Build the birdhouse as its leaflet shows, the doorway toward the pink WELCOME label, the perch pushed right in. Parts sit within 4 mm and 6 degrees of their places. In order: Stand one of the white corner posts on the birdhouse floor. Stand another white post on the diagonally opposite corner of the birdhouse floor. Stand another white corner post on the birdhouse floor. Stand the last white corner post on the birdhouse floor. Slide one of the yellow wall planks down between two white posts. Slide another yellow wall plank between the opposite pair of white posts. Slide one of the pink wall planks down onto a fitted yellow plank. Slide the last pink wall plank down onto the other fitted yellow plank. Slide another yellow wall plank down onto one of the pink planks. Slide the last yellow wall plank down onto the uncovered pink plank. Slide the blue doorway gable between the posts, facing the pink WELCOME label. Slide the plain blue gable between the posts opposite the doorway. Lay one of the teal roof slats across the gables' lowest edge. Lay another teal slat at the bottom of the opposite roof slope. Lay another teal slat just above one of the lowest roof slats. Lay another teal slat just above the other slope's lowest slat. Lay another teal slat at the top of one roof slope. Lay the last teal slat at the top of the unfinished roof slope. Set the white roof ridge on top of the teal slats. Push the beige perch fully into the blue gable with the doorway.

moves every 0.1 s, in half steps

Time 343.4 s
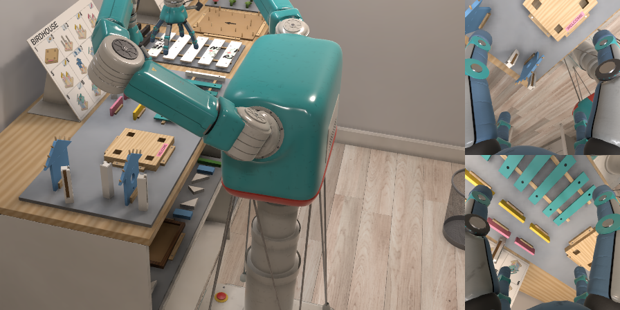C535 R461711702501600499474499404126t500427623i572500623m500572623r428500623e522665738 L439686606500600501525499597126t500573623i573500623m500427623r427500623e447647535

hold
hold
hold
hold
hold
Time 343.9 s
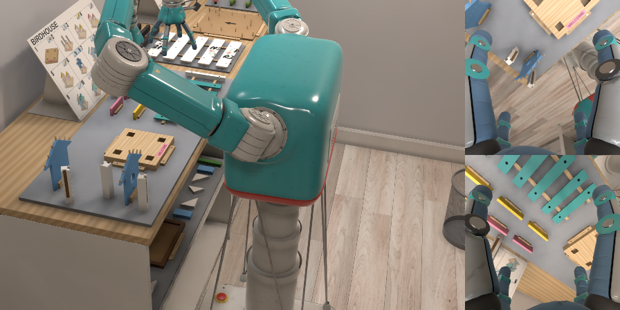C535 R460710701501600499474499403126t500427623i572500623m500572623r428500623e522665738 L440686605500600501524499597126t500573623i573500623m500427623r427500623e448647535

hold
hold
hold
L494488495500498500500t500492500i491500500m500509500r509500500 B500500500
L485480486500494500500t500488500i488500500m500512500r512500500
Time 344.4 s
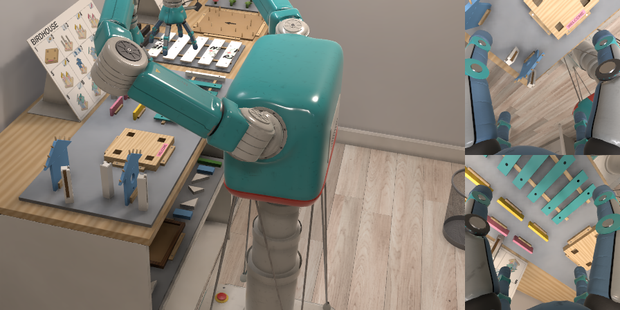C535 R461711701501600499474499403126t500427623i572500623m500572623r428500623e522665738 L439685605500600501524499597126t500571623i571500623m500429623r429500623e447647535

L468494470500488500500t500489500i489500500m500511500r511500500
L451516455500482500500t500491499i490500499m500510499r510500499
L436542445500476500500t500494500i489500500m500511500r511500500
L431558442500474500500t500495500i489500500m500511500r511500500
L431570441500476500500t500495500i488500500m500512500r512500500
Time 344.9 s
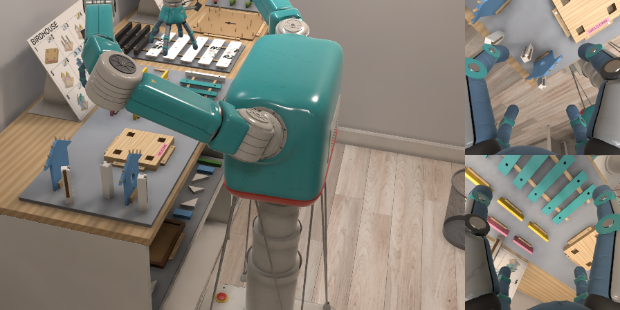C535 R461710701501600499474499403126t500427623i572500623m500572623r428500623e522665738 L425692594501600501507499600095t500556623i553500623m500447623r447500623e445652525

L435576442500476500500t500493500i488500500m500512500r512500500
L437580443499476502500t500492500i488500500m500512500r512500500
L440582447499478502500t500492500i488500500m500512500r512500500
L442586450500480500500t500492500i488500500m500512500r512500500
L447588455502480501500t500492500i488500500m500512500r512500500e493538478
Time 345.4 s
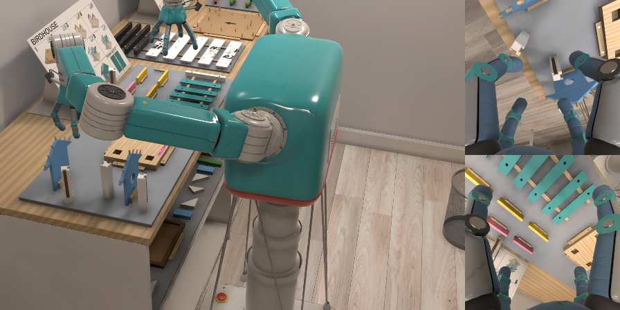C535 R461710701501600499474499404126t500427623i572500623m500572623r428500623e523665738 L408715579501600501486499599067t500545623i536500623m500464623r464500623e442664515

L458582463502484501500t500488500i495500500m500505500r505500500
L472572472499488502500t500488500i495500500m500505500r505500500
L485554486t500488500i497500500r503500500
L492536494500498500500t500498499i493500498m500507498r507500498
L499518497t500495498i488500496m500512496r512500496
